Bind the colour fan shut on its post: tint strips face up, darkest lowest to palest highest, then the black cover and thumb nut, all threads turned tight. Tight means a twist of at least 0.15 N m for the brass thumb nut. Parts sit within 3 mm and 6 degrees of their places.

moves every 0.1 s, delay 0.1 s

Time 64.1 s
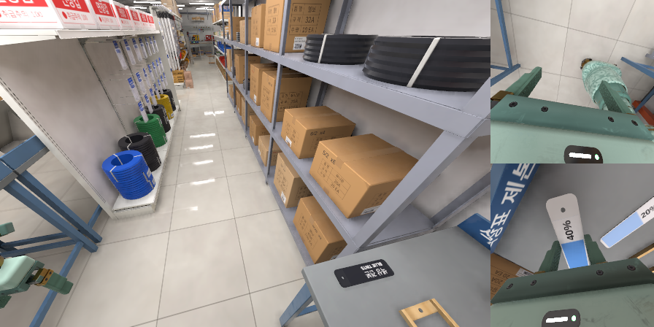C540 R680624269500600500463500407045e634532228 L382614276500600500598500519110e360542209 E489539

B500502486
B501503476
B501505467
B502506458
B502507450
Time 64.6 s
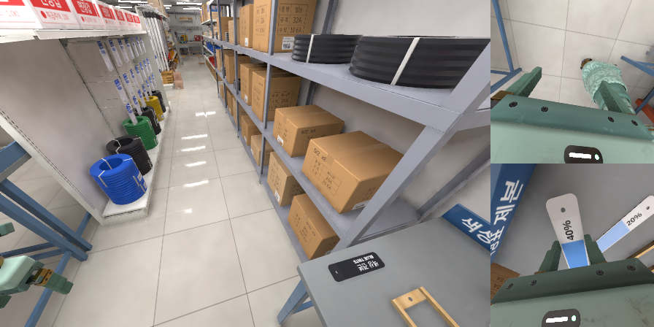C540 R680624269500600500463500407045e634532228 L382614276500600500598500519110e360542208 E489539

B502508442
B502509435
B503510430
B503511427
R500499500 B503511424
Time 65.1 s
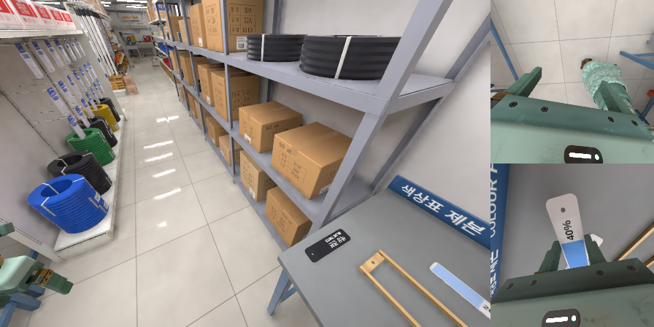C539 R680624269500600500463500407045e634532228 L382614276500600500598500519110e360542209 E489539

B503511421
B503511420
B503511420
B503511423
B503510427
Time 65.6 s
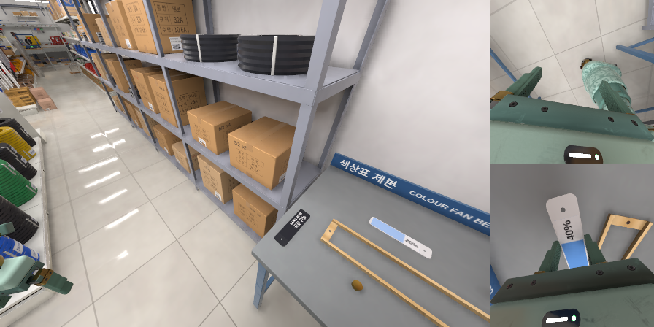C540 R680624269500600500462500407045e634532228 L382614276500600500598500519110e360542209 E489539

B502510431
B502509435
B502508442
B502507450
B501506458
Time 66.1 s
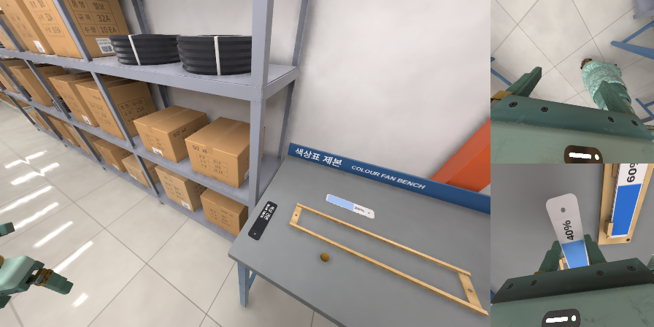C539 R680624269500600500462500407045e634532228 L382614276500600500598500519110e360542209 E489539

B501505467
B501504477
B501502486
hold
hold
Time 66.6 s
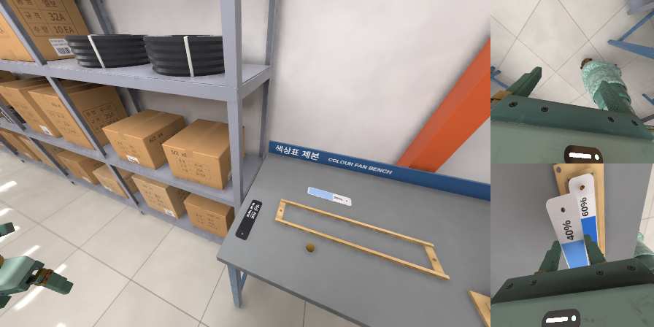C540 R680624269500600500462500407045e634532228 L382614276500600500598500519110e360542209 E489539

hold
hold
hold
hold
R501504493
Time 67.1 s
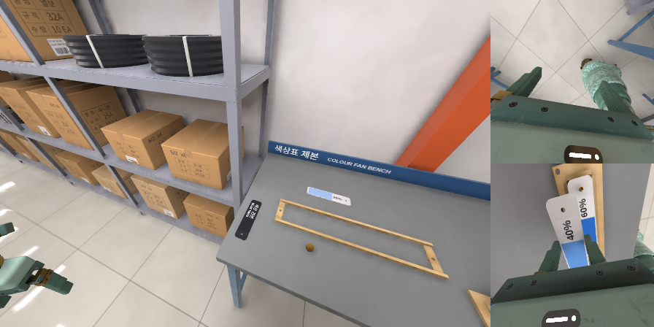C540 R680624269500600500463500407045e634532228 L382614276500600500598500519110e360542209 E489539

R502508487
R503510483
R503511482
R503511484
R502510487
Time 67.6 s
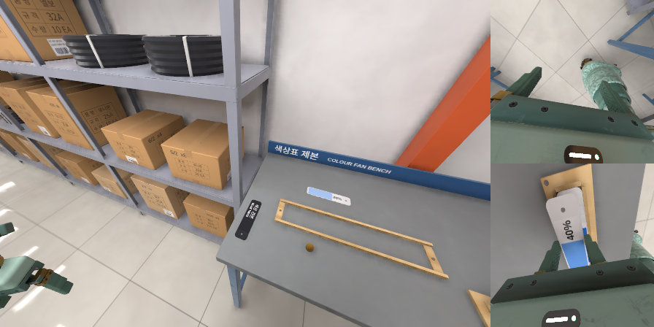C540 R681629261500600500463500407045e634533226 L382614276500600500598500519110e360542209 E489539

R501506493
hold
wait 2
R500500500
R499501499
R499503499
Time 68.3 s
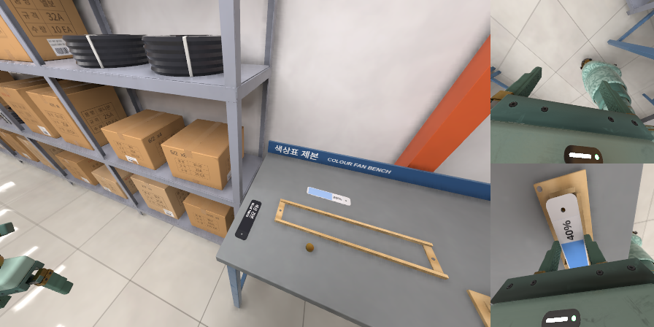C540 R682632259500600500462500407045e634535225 L382614276500600500598500519110e360542209 E489539

R500504500
R500505500
R500505500
R500504500
R500504500
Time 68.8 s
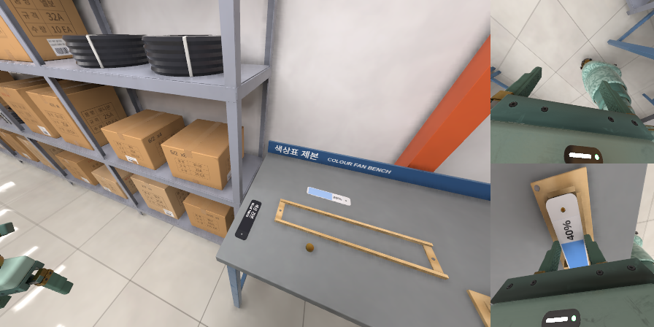C540 R682634259500600500462500407045e634536226 L382614276500600500598500519110e360542209 E489539

R500504500
R500503500
R500502500
R500502499
R500503500
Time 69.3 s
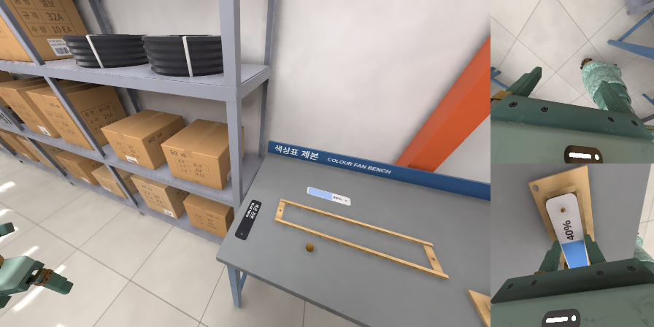C540 R682636259500600500462500407045e634537227 L382614276500600500598500519110e360542209 E489539

R500503501500501500500
hold
hold
hold
R500500499500500500515
hold
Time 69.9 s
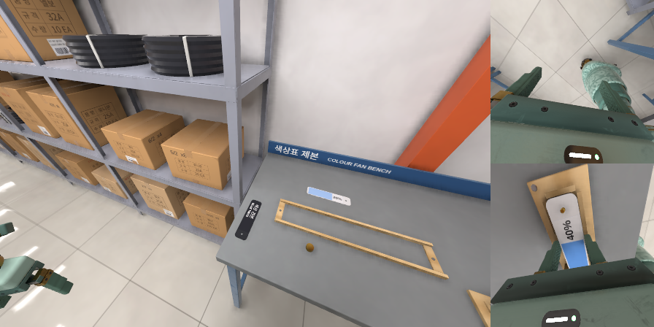C540 R682637259500600500462500408045e634538227 L382614276500600500598500519110e360542209 E489539

hold
hold
R500494500
R500485500
R495477507
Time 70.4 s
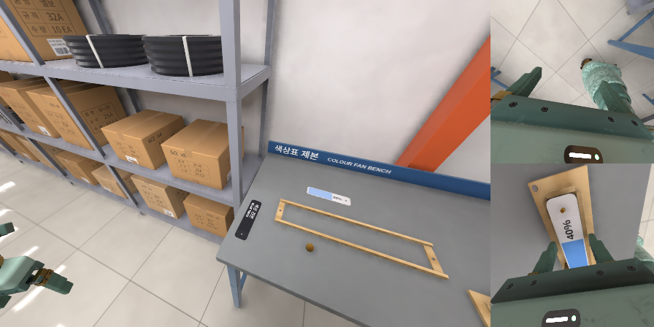C540 R682635259500600500462500408060e634537227 L382614276500600500598500519110e360542208 E489539

R486471517
R477472529
R469480539
R465490545
R463496547
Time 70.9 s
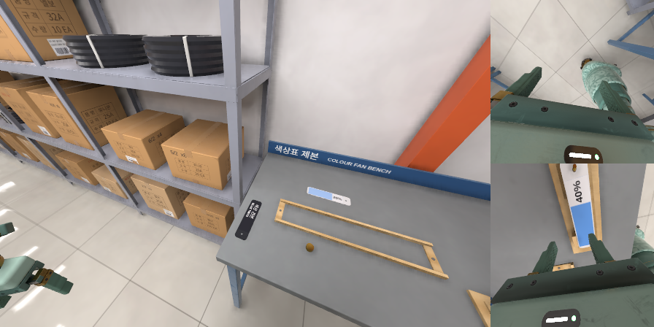C540 R671622274501600500462500408060e633527226 L382614276500600500598500519110e360542209 E489539

R463498547500501501500
R463499547
R464500546
R464501546501501500500
R463500546
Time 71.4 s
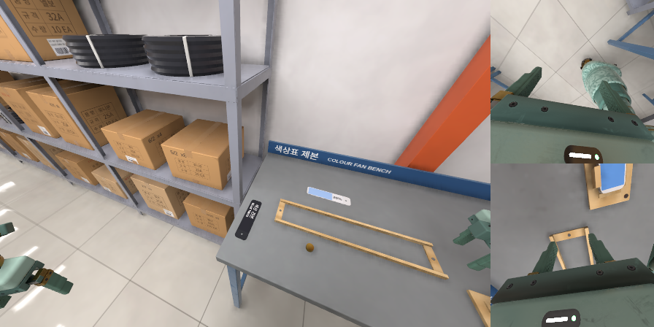C540 R651622300500600500461500408060e634528239 L382614276500600500598500519110e360542209 E489539

R463500547
R464500547
R464500547
R463500547500501500500
R464500546
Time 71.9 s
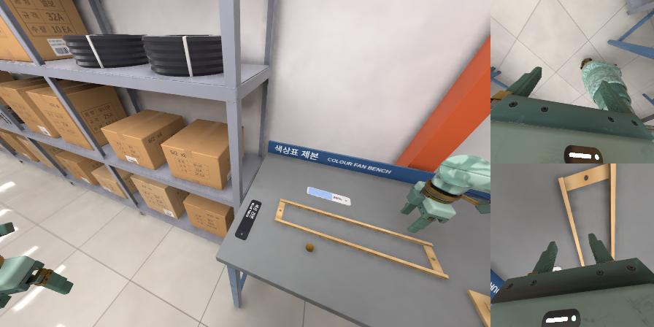C540 R631622326500600500460500408060e633540256 L382614276500600500598500519110e360542208 E489539

R463500547
R463500547e479522542
R463502547
R464504547501501500500
R467512542
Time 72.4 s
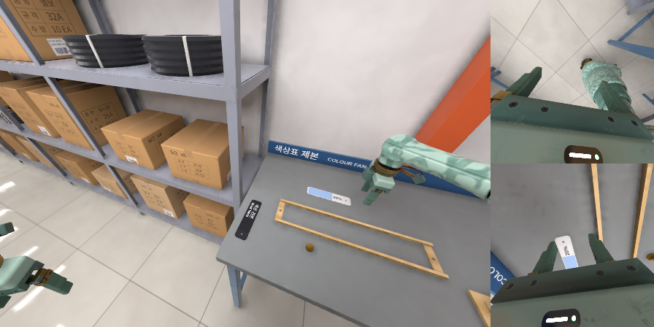C540 R611622352500600499459499409060e623554279 L382614275500600500598500519110e360542208 E489539

R472520536
R481523524
R491522511
R499517502
hold
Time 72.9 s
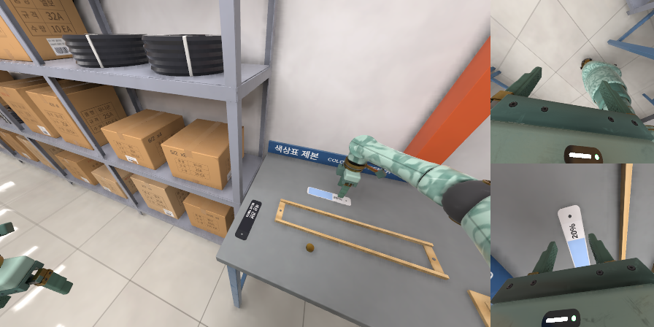C540 R600633366500600499458499409060e608563295 L382614275500600500598500519110e361542208 E489539

hold
R501500499
hold
hold
R501505498
R501510496
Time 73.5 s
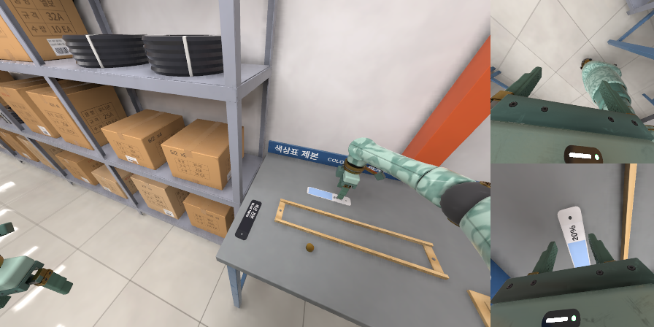C540 R601634366500600500458500409060e607563295 L382614275500600500598500519110e360542208 E489539

R500515496
R501517497501499501500
R501515498
R500510499
hold
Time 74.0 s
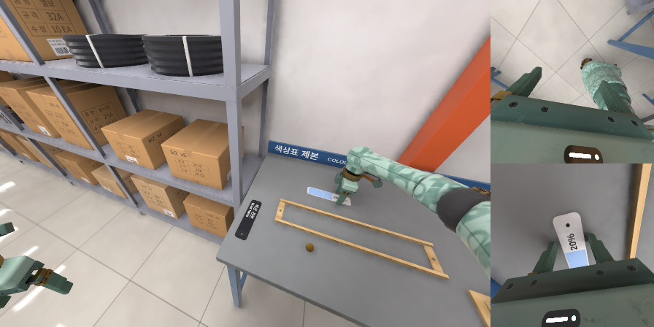C540 R601642364499600501459500409060e607567294 L382614275500600500598500519110e360542208 E489539

hold
R500500500
hold
R500500500500500500477
hold
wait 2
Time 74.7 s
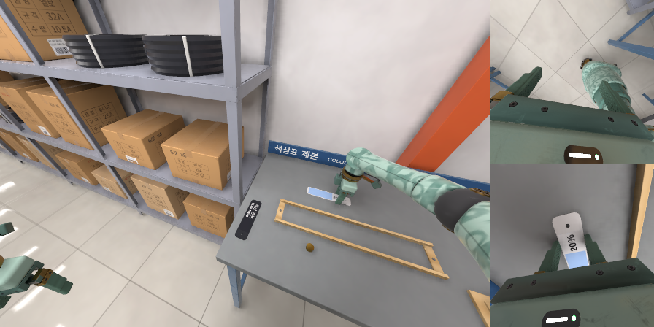C540 R601643364499600501459500409045e606567295 L382614276500600500598500519110e360542208 E489539

R500499499
R500491499
R501480499
R506468494
R512461487500499500500
R523463476500496500500
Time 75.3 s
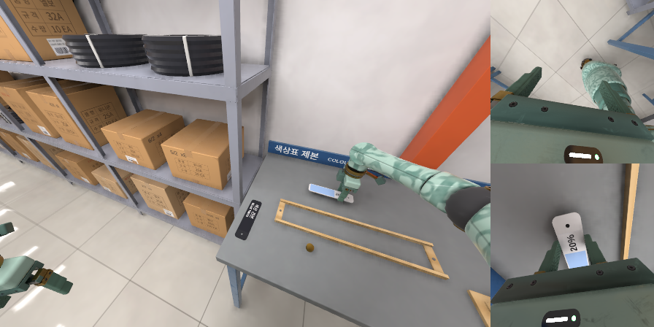C540 R602635363499600501459501409045e610564292 L382614275500600500598500519110e360542208 E489539

R533472466499493500500
R539483459499492500500
R541491457499492500500
R541496457499492500500
R541498456499491500500
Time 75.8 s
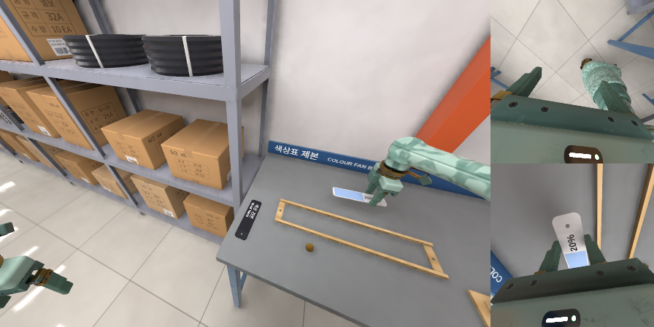C540 R619622345500600501470501405045e626553274 L382614276500600500598500519110e360542208 E489539

R541499456499491500500
R541499457500492500500
R541500457500492500500
R540500458499492500500e505479472
R537501461499494500500e503485476
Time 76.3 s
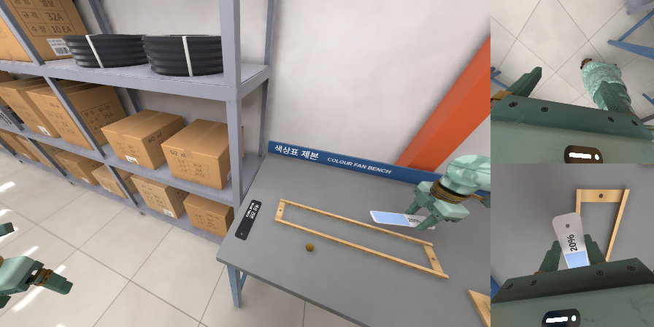C540 R641622321500600501486501401045e634538255 L382614276500600500598500519110e360542208 E489539

R533503466500496500500
R524505475
R514505484
R507503493
R502501498
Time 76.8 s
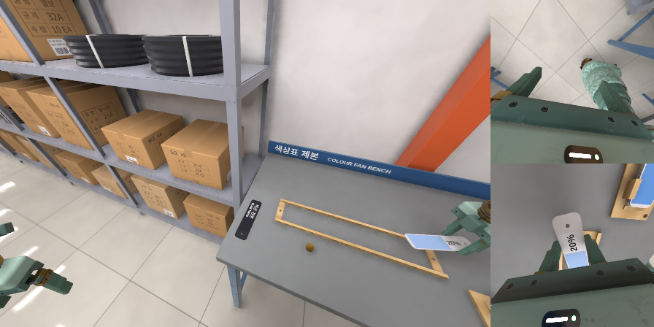C540 R656624305500600500493500400045e634533246 L382614276500600500598500519110e360542209 E489539

hold
hold
B500500499
B502499490
B504498475
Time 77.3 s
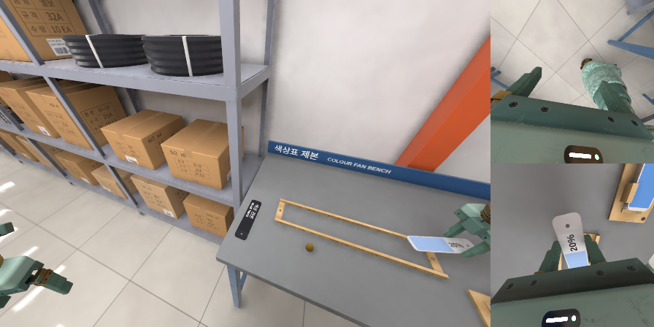C540 R656624305500600500492500400045e634533246 L382614276500600500598500519110e360542208 E489539

B506496458
B508495446
B510494438
B510494437
B509495441
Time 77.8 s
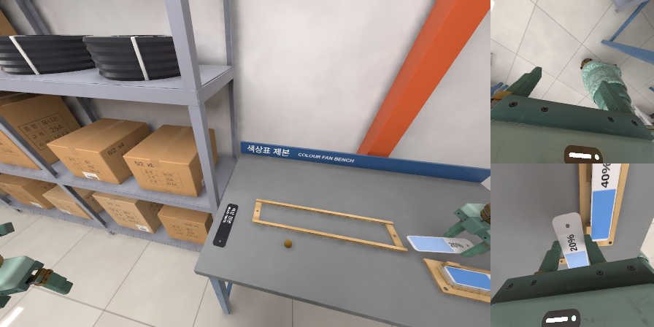C540 R656624305500600500492500400045e633533249 L382614276500600500598500519110e360542204 E489539

B508496451
B506497465
B503498482
hold
hold
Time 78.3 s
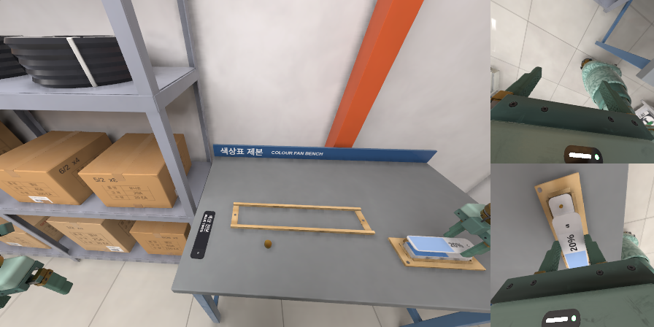C540 R656624304500600500492500400045e634533246 L382614275500600500598500519110e360542208 E489539

hold
hold
hold
hold
R504503500
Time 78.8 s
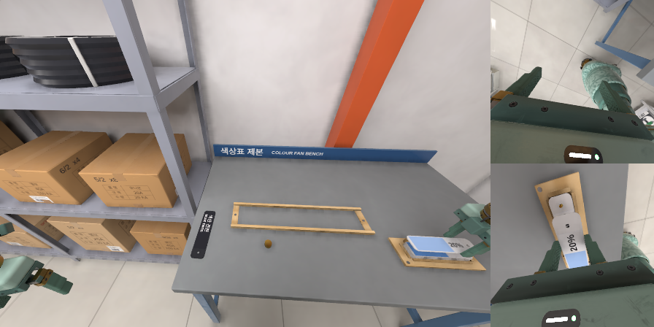C540 R656624305500600500492500400045e634533246 L382614275500600500598500519110e360542208 E489539

R509507501500499500500
R513510502
R514511502500499500500
R511511502
R508509501500499499500
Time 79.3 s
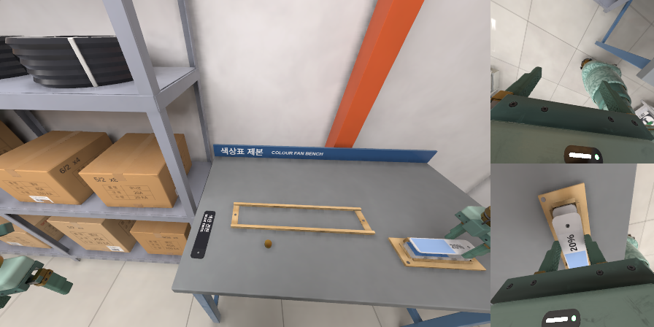C540 R662629305500600500494500400045e634536249 L382614275500600500598500519110e360542208 E489539

R504505501
R501501500
hold
hold
R500500500
R500501500
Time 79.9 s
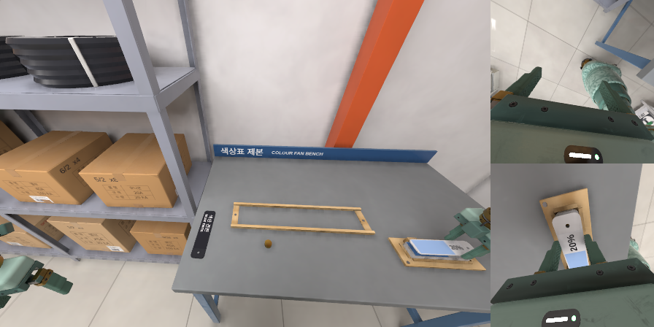C540 R663631306501600500495500400045e634538251 L382614276500600500598500519110e360542209 E489539

R500502500
R500503500
R500504500
R500505500
R500505499
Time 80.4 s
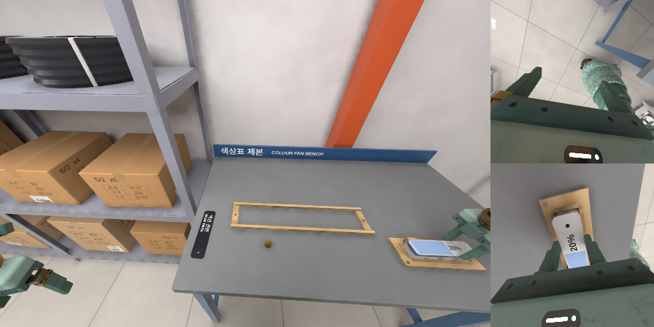C540 R663632306500600500495500400045e634539252 L382614276500600500598500519110e360542208 E489539

R500504499
R500504500
R500504500
R500503500
R500502500500501500500
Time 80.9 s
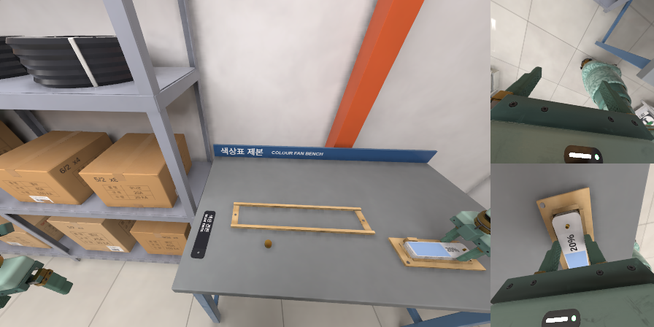C540 R663635306500600500495500400045e634540253 L382614276500600500598500519110e360542208 E489539

R500502500
hold
hold
hold
R500500500500500500515
hold
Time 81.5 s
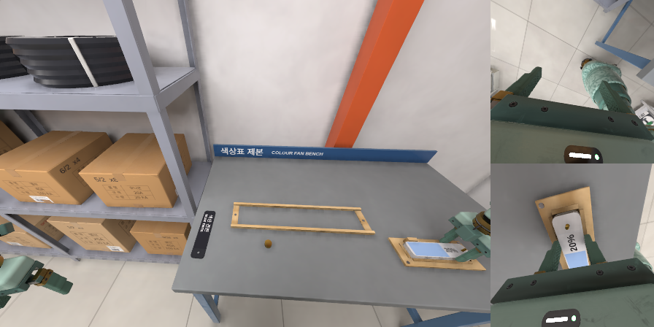C540 R663636306500600500494500400045e634541254 L382614276500600500598500519110e360542208 E489539

hold
hold
R500494500
R500485500
R491476500
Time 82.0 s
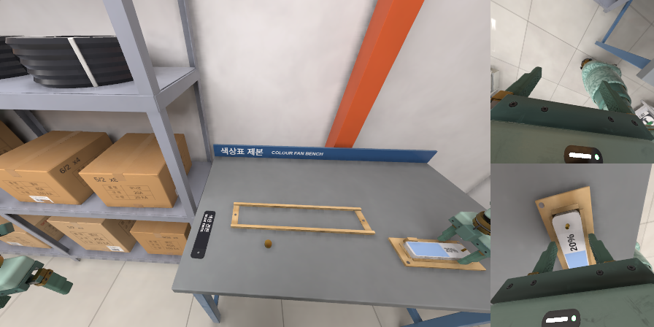C540 R663635306500600500494500400060e634540253 L382614275500600500598500519110e360542208 E489539

R475471502500501500500
R460474504500503500500
R448482505500505500500
R442490506500508500500
R440496506500512501500
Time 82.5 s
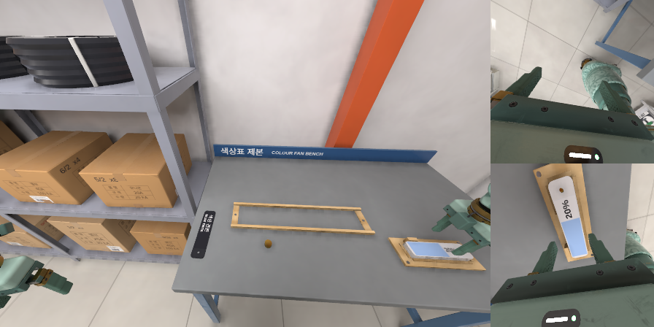C540 R647623308501600500490500401060e634532246 L382614276500600500598500519110e360542209 E489539

R439499506500514501500
R439500506500515501500
R439500506500516501500
R440500506500517501500
R440500506500516501500
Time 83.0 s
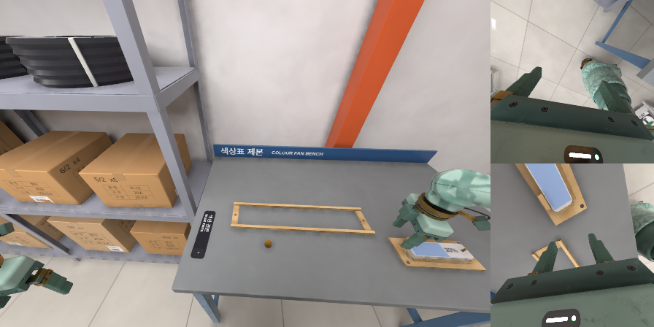C540 R614621312501600500464501407060e634533251 L382614276500600500598500519110e360542209 E489539

R440500506500516501500
R440500506500517500500
R440499506500517500500
R440499506500516501500e482534537
R440500506500516501500e477531540
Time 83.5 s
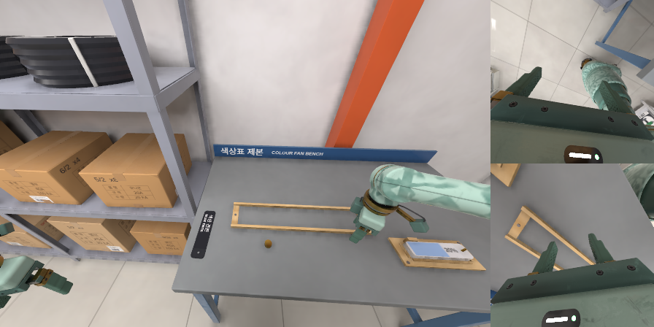C540 R581621315501600500438501422060e631549265 L382614276500600500598500519110e360542208 E489539

R440500506500517500500e471529543
R439500506500517500500e465527543
R439499506500516501500
R440499506500516501500
R440500505500517500500
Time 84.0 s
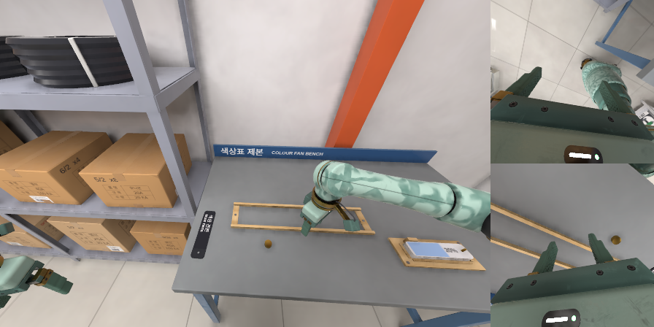C540 R548622319500600500417500444060e614564288 L382614276500600500598500519110e360542208 E489539

R440499506500517500500
R440499506500516501500
R440499505500516501500
R440499505501516501500e444504521
R441500506501516501500e444502516
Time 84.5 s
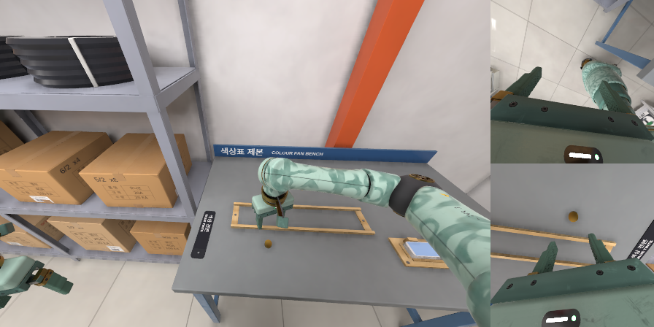C540 R515622323501600500404500472060e585569307 L382614276500600500598500519110e360542208 E489539

R440500506500517501500e442501511
R440500506500516501500
R440502506501514501500
R440505506501512501500
R445511505500509501500
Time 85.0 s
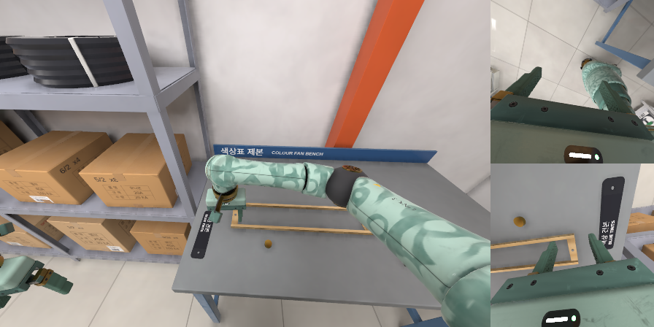C540 R482622327501600500400501501060e553568313 L382614276500600500598500519110e360542208 E489539

R454519505500505502500
R469523504501503502500
R485523502
R497517501
R501508500
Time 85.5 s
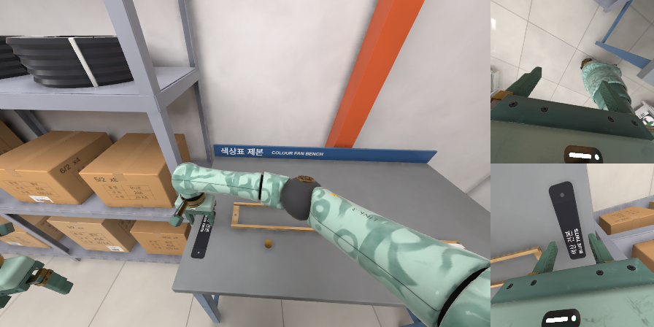C540 R461631329501600500401501511060e530571307 L382614276500600500598500519110e361542209 E489539

hold
hold
R501506499
R501512498
R501516497
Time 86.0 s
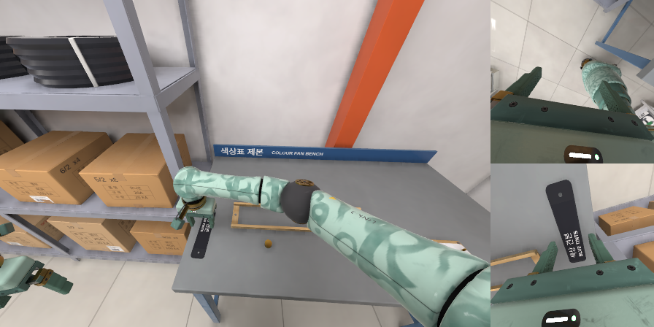C540 R461635329500600500401500511060e530573306 L382614276500600500598500519110e361542209 E489539

R501518496
R500516497
R500511499
R501505500
R501501500
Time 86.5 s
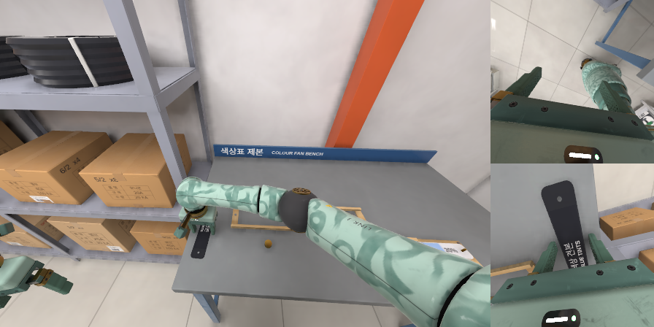C540 R461643328500600500401500511060e529577304 L382614276500600500598500519110e360542208 E489539

hold
hold
R501501500500500500477
hold
hold
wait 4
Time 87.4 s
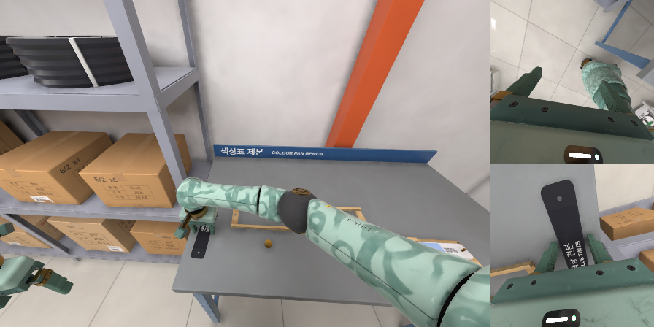C540 R461643328500600500401500511045e529577304 L382614276500600500598500519110e360542209 E489539

hold
R500495500
R500485500
R506472499
R515461498500499499500
R529460497499497499500
